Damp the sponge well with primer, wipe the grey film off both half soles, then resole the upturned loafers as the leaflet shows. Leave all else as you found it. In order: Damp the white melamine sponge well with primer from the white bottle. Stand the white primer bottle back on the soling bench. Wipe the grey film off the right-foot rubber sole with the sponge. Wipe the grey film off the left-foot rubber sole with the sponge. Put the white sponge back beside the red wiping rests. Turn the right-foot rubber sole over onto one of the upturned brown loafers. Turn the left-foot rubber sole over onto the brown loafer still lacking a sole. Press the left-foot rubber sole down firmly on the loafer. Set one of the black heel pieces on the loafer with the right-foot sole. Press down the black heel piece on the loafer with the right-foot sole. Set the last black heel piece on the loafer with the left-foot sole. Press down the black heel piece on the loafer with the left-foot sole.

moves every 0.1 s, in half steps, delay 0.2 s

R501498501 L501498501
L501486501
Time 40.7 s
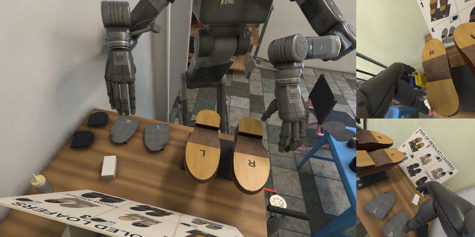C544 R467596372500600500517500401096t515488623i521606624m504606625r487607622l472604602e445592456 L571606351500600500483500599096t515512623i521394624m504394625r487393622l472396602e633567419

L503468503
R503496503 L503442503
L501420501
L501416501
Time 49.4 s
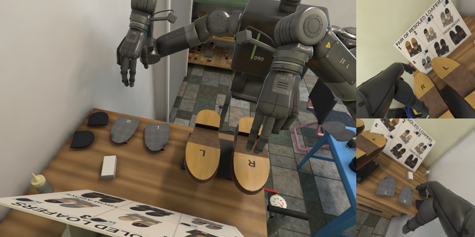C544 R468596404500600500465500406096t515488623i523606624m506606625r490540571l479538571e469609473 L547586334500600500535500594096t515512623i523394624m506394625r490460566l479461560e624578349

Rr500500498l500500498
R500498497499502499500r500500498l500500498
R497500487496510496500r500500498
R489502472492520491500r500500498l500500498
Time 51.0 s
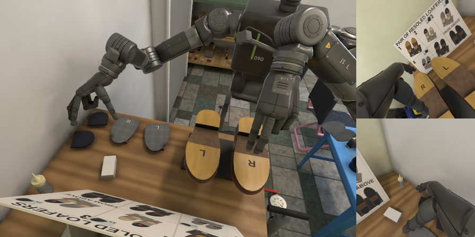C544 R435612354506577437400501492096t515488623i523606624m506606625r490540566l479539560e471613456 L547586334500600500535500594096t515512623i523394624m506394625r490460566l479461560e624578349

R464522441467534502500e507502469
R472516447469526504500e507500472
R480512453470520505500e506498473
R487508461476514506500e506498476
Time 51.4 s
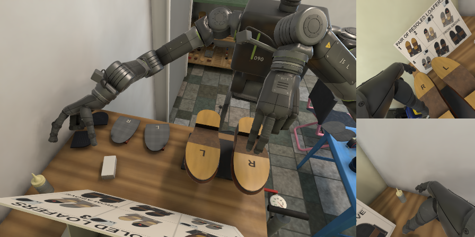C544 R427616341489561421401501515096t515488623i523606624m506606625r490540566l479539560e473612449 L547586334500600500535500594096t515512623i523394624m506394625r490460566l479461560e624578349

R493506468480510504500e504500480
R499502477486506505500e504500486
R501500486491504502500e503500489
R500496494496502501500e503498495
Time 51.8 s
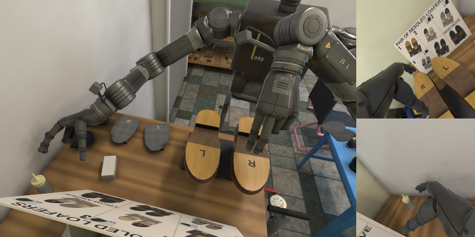C544 R425618334482550415402500521096t515488623i523606624m506606625r490540566l479539560e474612445 L547586334500600500535500594096t515512623i523394624m506394625r490460566l479461560e624578349

hold
hold
hold
hold
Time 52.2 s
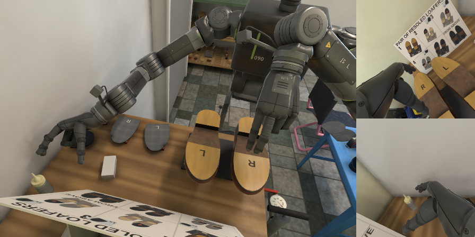C544 R425618334481549415402500522096t515488623i523606624m506606625r490540566l479539560e474612444 L547586334500600500535500594096t515512623i523394624m506394625r490460566l479461560e624578349

hold
hold
R505494503
R505492503
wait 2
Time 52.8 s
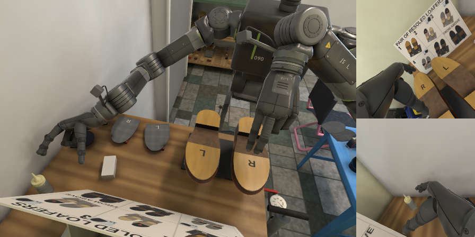C544 R425617334481549415402500522096t515488623i523606624m506606625r490540566l479539560e474612445 L547586334500600500535500594096t515512623i523394624m506394625r490460566l479461560e624578349

hold
R500500500t500504501i500493501m500496500
R499502499500502500500t500509501i500487501m500491500
R493506495499504501500t500511501i501486501m500488500
R491510492499506501500t500513500i501488500m500488500
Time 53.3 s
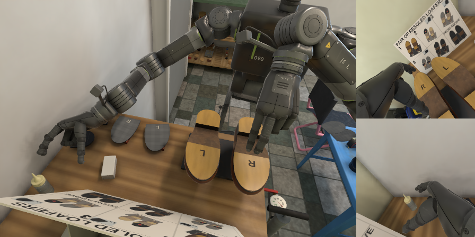C544 R424618333480549415403500523088t515494624i523595626m506600625r490540566l479539560e474612444 L547586334500600500535500594096t515512623i523394624m506394625r490460566l479461560e624578349

R489514491500506500500t500512500i500489500m500488500
R488514492500506500500t500512500i500490500m500488500
R488514492500508500500t500507500i500496500m500489500
R488514492500508500500t500505500i500496500m500495500
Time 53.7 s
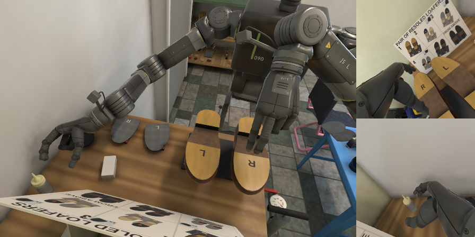C544 R421621332477548416404500526062t515508624i524583626m506586625r490540566l479539560e476613441 L547586334500600500535500594096t515512623i523394624m506394625r490460566l479461560e624578349

R486514491500508500500t500504500i500498500m501497500
R486514491500506503500t500507500i500496500m500497500r500501499l500501499
R488516489500506503500t500501500i500499500m500499500r500501500l500500499
R488516489500506500500t500505499i500497499m500496499
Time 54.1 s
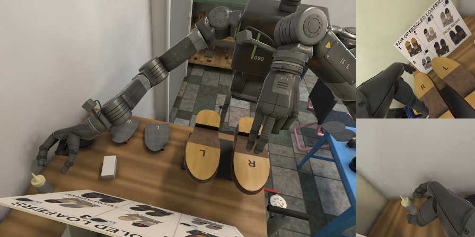C544 R417626329472548417405499532048t515515624i524578626m506579625r490540565l478539560e478613436 L547586334500600500535500594096t515512623i523394624m506394625r490460566l479461560e624578349

R488516484500504500500t500499500i500501500m500501500r500500501
R490518477500504500500m500501500
R492518473
R493516474
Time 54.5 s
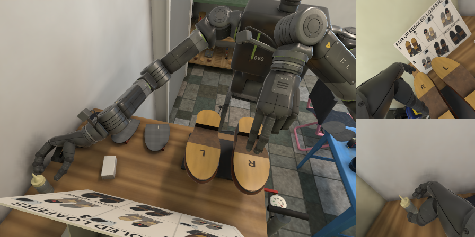C544 R414630325469548418406500535048t515516624i524578625m506579625r490540566l478539559e482613429 L547586334500600500535500594096t515512623i523394624m506394625r490460566l479461560e624578349

R494512481
R498506489
R500500497
hold
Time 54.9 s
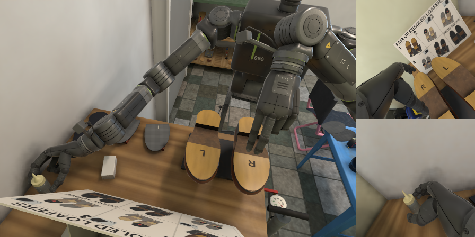C544 R412633321469548418406500535049t515515624i524579626m506579625r490540566l478539559e485610422 L547586334500600500535500594096t515512623i523394624m506394625r490460566l479461560e624578349

hold
Rt500505500i500495500m500495500
hold
Rt500505500i500494500m500495500
Rt500504500i500494500m500495500
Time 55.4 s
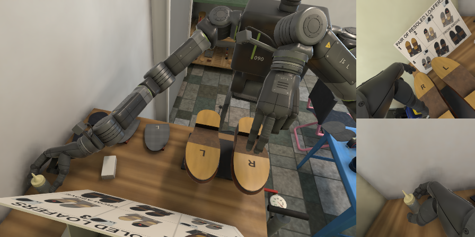C544 R412633321469548418406500535041t515519624i524575626m506575625r490540566l478539559e485610422 L547586334500600500535500594096t515512623i523394624m506394625r490460566l479461560e624578349

Rt500504500i500494500m500495500
Rt500504500i500494500m500495500
Rt500504500i500494500m500495500
Rt500504500i500494500m500495500
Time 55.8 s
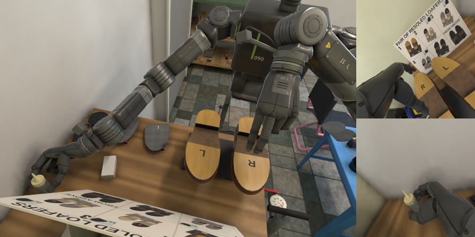C544 R412633321469548418406500535031t515523624i524568626m506569625r490540566l478539559e485610422 L547586334500600500535500594096t515512623i523394624m506394625r490460566l479461560e624578349

Rt500499500i500499500m500495500
Rt500505499i499497499m500499499r500500499
Rt500510498i499495499m500498499r500500497l501501498
Rt501513497i499494498m500498498
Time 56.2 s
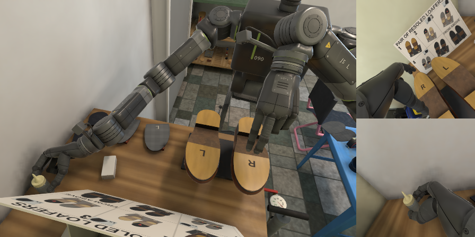C544 R412633321469548418406500535029t515522625i524566626m506567625r490540566l478539559e485610422 L547586334500600500535500594096t515512623i523394624m506394625r490460566l479461560e624578349

R501492501r500500497l501501497
R501484501t501512498i499493498m500495499r500500497
R505474503503498503500t501511498m500495499r500500497l500500498
R508466506511496506500r500500497l500500498
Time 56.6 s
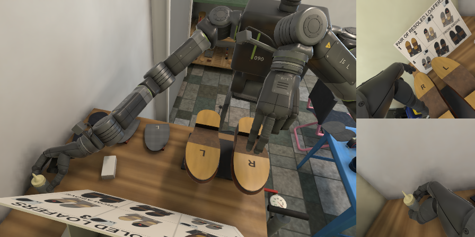C544 R412632321469548418406500535028t515524624i524566626m506568625r490540562l479540556e485610422 L547586334500600500535500594096t515512623i523394624m506394625r490460566l479461560e624578349

R512466511523494511500
R519472515534490518500r500501497l500501498e481488514
R524482518543488524500e479488519
R526488520548486527500r500501497l500501498
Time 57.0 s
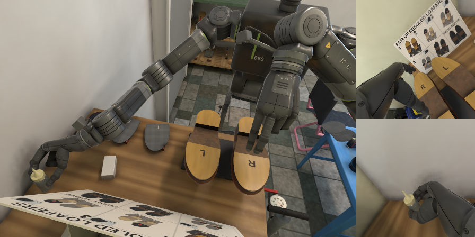C544 R415626323468561427405483528028t515524624i524566626m506567625r490541559l479540553e482609425 L548586334500600500535500594096t515512623i523394624m506394625r490460566l479461560e624578349

R527490521551484527500
R529490520552484526500
R529490520549486526500r499501499l500501499
R529492520549486526500
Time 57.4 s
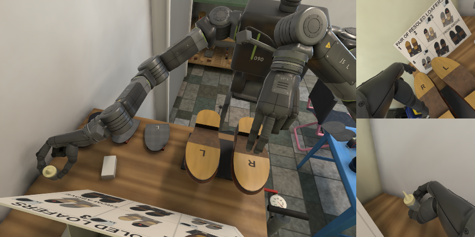C544 R420626328461577450410458506028t515524624i524566626m506567625r490541557l478541552e478607429 L547586334500600500535500594096t515512623i523394624m506394625r490460566l479461560e624578349

R527492519549486526500
R527492519551484527500
R529494520551484527500
R530496522552486526500
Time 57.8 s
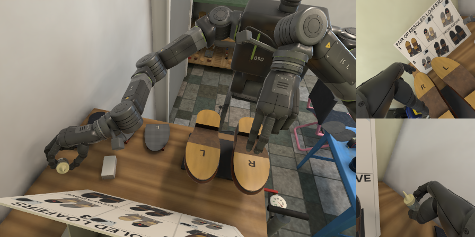C544 R425625333450582472419445481028t515524624i524566626m506567625r490542556l478542551e476605430 L547586334500600500535500594096t515512623i523394624m506394625r490460566l479461560e624578349

R529494520552486526500e491482502
R529494520549484526500
R529496520549484526500
R530498522551486527500
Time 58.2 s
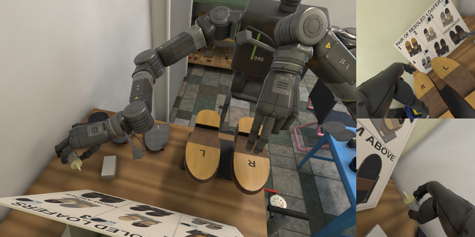C544 R430624338436577497434443451028t515524624i524566626m506567625r490542556l478542551e474602432 L547586334500600500535500594096t515512623i523394624m506394625r490460566l479461560e624578349

R530496522551486527500
R530498522551486527500
R527498521549486526500
R524498521547486523500
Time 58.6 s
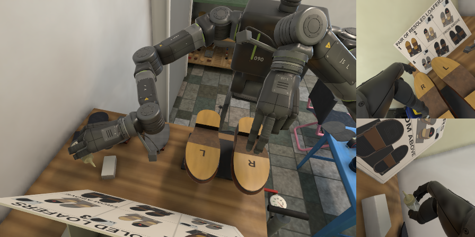C544 R435624343421559516452456425028t515524624i524566626m506567625r490542556l478542551e473600433 L547586334500600500535500594096t515512623i523394624m506394625r490460566l479461560e624578349

R520498520539490519500
R516498512526492514500e497490500
R511498506515496508500
hold
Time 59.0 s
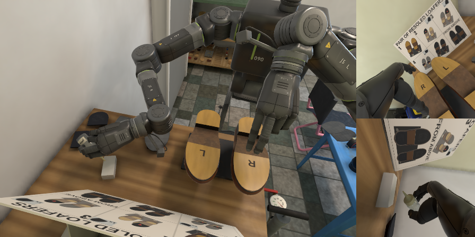C544 R439623347412540523464474410028t515524624i524566626m506567625r490542556l478542551e472599434 L547586334500600500535500594096t515512623i523394624m506394625r490460566l479461560e624578349

hold
R503496503500500500500
hold
hold
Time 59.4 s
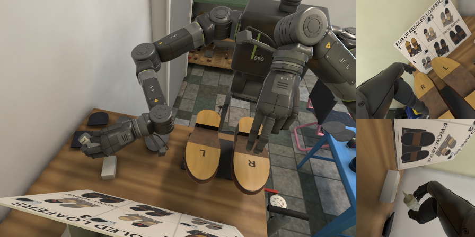C544 R440623348411540524465476410028t515524624i524566626m506567625r490542556l478542551e472598434 L547586334500600500535500594096t515512623i523394624m506394625r490460566l479461560e624578349

R501496499t502514497i499492498m500494498r500501500
R502496496t503521494i499488497m499491496
R503496495t503524493i498487496m499489496
R504498496
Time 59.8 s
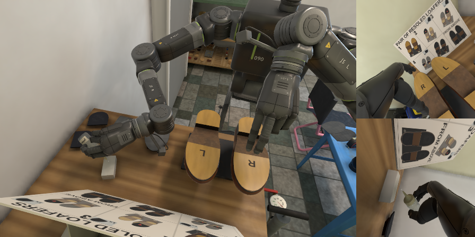C544 R439623347411540524465476410027t515524624i524566626m506567625r490543556l478542551e472598434 L547586334500600500535500594096t515512623i523394624m506394625r490460566l479461560e624578349

R503496497t502524493i498487496
R503496497
hold
R504496499
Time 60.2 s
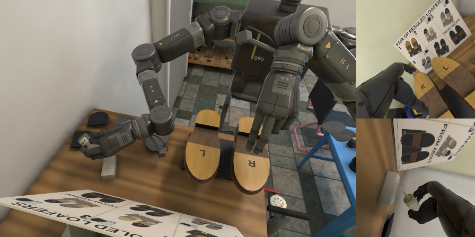C544 R440623346411540524465476410026t516524624i524565626m506566625r490543556l478542551e472598433 L547586334500600500535500594096t515512623i523394624m506394625r490460566l479461560e624578349

R504496499
hold
R501496499
hold
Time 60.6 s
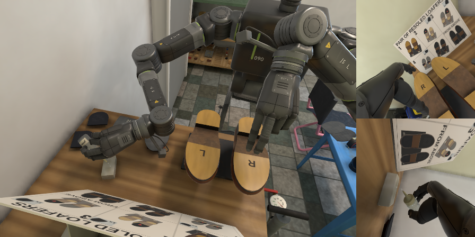C544 R440623346411540524465476410026t516524624i524565626m506566625r490543556l478542551e473598432 L547586334500600500535500594096t515512623i523394624m506394625r490460566l479461560e624578349

hold
hold
R503498503
R501498504
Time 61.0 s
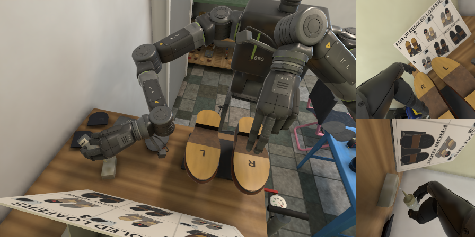C544 R440623346411540524465476410026t516524624i524565626m506566625r490543556l478542551e473598432 L547586334500600500535500594096t515512623i523394624m506394625r490460566l479461560e624578349

R501496504
R501496504
R504496504
R504496504
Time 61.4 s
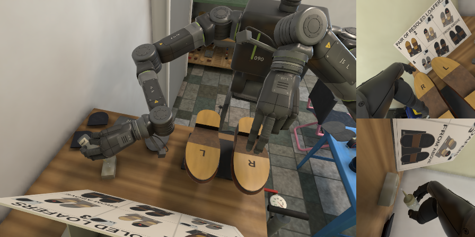C544 R440623346411540524465476410026t516524624i524565626m506566625r490543556l478542551e472598433 L547586334500600500535500594096t515512623i523394624m506394625r490460566l479461560e624578349

R502496506
hold
R502498506
R502498506
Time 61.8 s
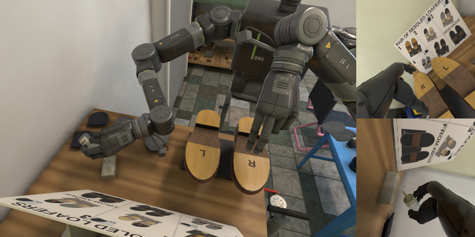C544 R440623347411540524465476410026t516524624i524565626m506566625r490543556l478542551e472598433 L547586334500600500535500594096t515512623i523394624m506394625r490460566l479461560e624578349

R501496507
R501496507
hold
R502496506
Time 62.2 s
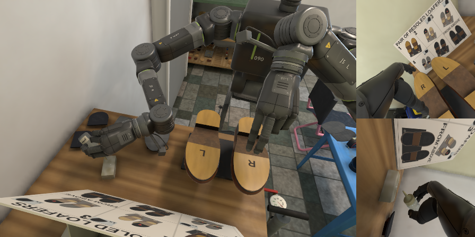C544 R440624348411540524465476410026t516524624i524565626m506566625r490543556l478542551e472598434 L547586334500600500535500594096t515512623i523394624m506394625r490460566l479461560e624578349

R502496506
R502496506
R501496504
R501498504
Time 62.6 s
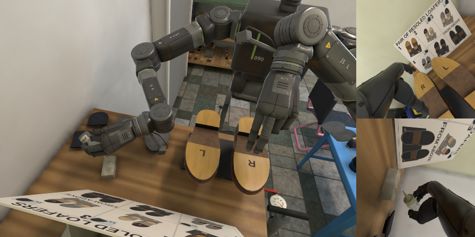C544 R440623349411540524465476410026t516524624i524565626m506566625r490543556l478542551e471598435 L547586334500600500535500594096t515512623i523394624m506394625r490460566l479461560e624578349

hold
R503496503
Rt501524492
hold
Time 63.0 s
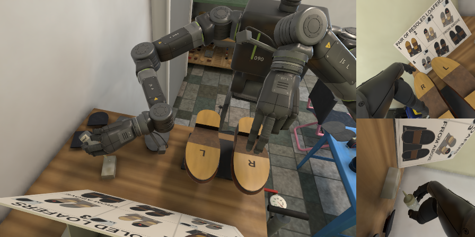C544 R439624349411540524465476410026t516524624i524565626m506566625r490543556l478542551e471598436 L547586334500600500535500594096t515512623i523394624m506394625r490460566l479461560e624578349

hold
hold
hold
R503498500
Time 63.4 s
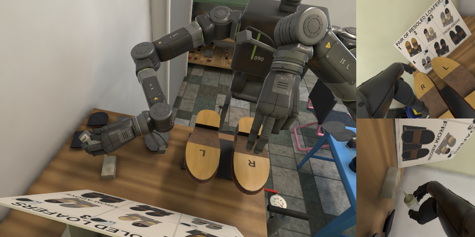C544 R439623350411540524465476410026t515525624i524566626m506566625r490543556l478542551e471598436 L547586334500600500535500594096t515512623i523394624m506394625r490460566l479461560e624578349

R503496497
hold
R503496497
R503498497
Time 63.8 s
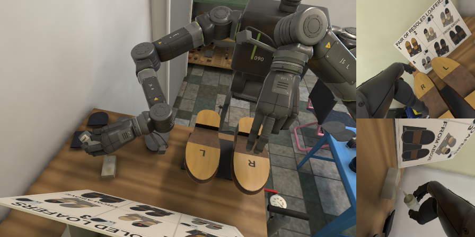C544 R439623349411540524465476410026t515525624i524566626m506566625r490543556l478542551e471598435 L547586334500600500535500594096t515512623i523394624m506394625r490460566l479461560e624578349

R503496497
R503496497
R503496497
R503496497
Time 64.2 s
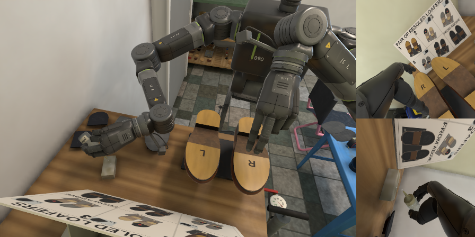C544 R440623348411540524464476410026t515525624i524566626m506566625r490543556l478542551e472598434 L547586334500600500535500594096t515512623i523394624m506394625r490460566l479461560e624578349

hold
hold
hold
R499496499493502498500t502522494m500491496
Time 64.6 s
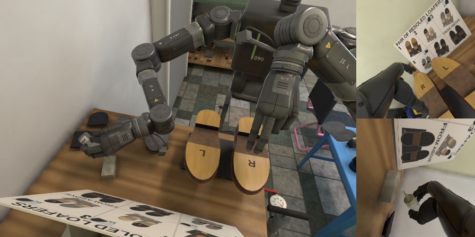C544 R440623348411540524465476410026t515525624i524566626m506566625r490543556l478542551e472598434 L547586334500600500535500594096t515512623i523394624m506394625r490460566l479461560e624578349

R493496493485504492500t502519495i498489497m500492497
R488496487473508484500t501517496i498490497m500493497
R483496483461512481500t501515497i499491498m500494498
R478496482456516478500t501514497m500495498
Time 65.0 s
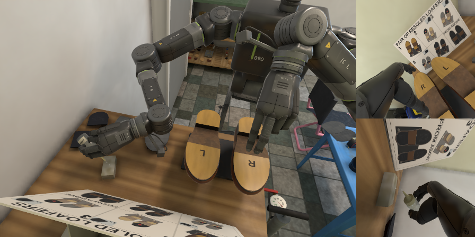C544 R437624345416550521458465416027t515524624i524565626m506566625r490543556l478542551e472599433 L547586334500600500535500594096t515512623i523394624m506394625r490460566l479461560e624578349

R477494480452516476500i499492498e506502489
R477494480451516474500t501513497i499493498m500496499
R477494480451514474500
R477496483451516474500
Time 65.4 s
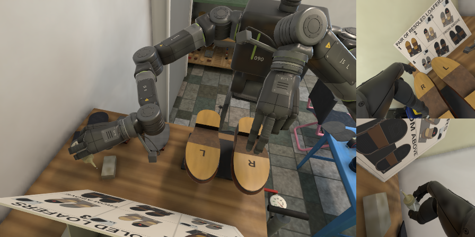C544 R432624340430571509441449438027t515524624i524565626m506567625r490543556l478542551e474600431 L547586334500600500535500594096t515512623i523394624m506394625r490460566l479461560e624578349

R476496482451516474500
R476498482451516474500
R477498483452516476500
R476498482451516474500t502512498
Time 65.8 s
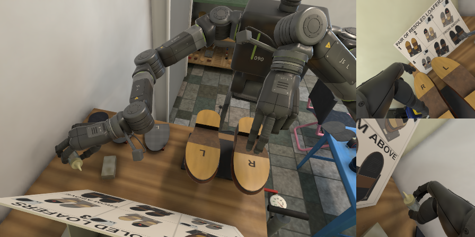C544 R428625336443582491426444463027t514524624i524565626m506567625r490543556l478542551e476603430 L547586334500600500535500594096t515512623i523394624m506394625r490460566l479461560e624578349

R476498482451516474500
R477498483452516476500
R477500483449516476500e508504491
R477500483449516476500
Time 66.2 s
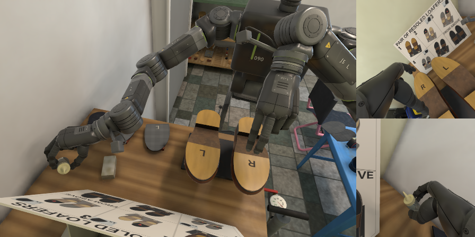C544 R422625331457584466413452493027t515523625i524565626m506567625r490543556l478542551e478605428 L547586334500600500535500594096t515512623i523394624m506394625r490460566l479461560e624578349

R477500483451516474500
R480502483453516475500
R478504482451516474500
R480506483452516476500
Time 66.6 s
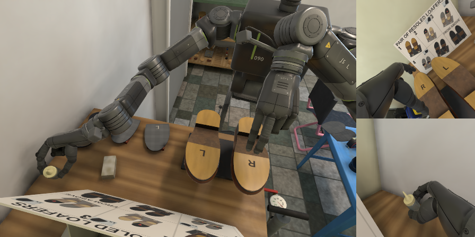C544 R417626325467572438405475521027t515523625i524565626m506567625r490543556l478542551e480606425 L547586334500600500535500594096t515512623i523394624m506394625r490460566l479461560e624578349

R482508486457514479500
R488514489467510484500
R493520493479508489500
R497520497490504495500
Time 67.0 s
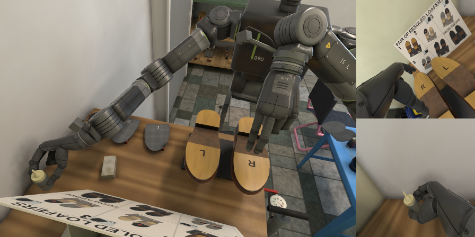C544 R413629321471556423406497534027t515523625i524565626m506567625r490543556l478542551e483607422 L547586334500600500535500594096t515512623i523394624m506394625r490460566l479461560e624578349

R500516500
R503512503
hold
R503498503
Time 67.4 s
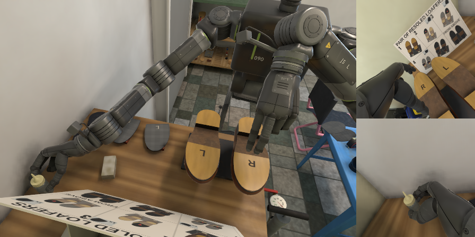C544 R412633320471554421406499535027t515523625i524565626m506567625r490543556l478542551e485608421 L547586334500600500535500594096t515512623i523394624m506394625r490460566l479461560e624578349

hold
hold
Rt502509498i499495499m500497499
Rt501503500i500498500m500499500
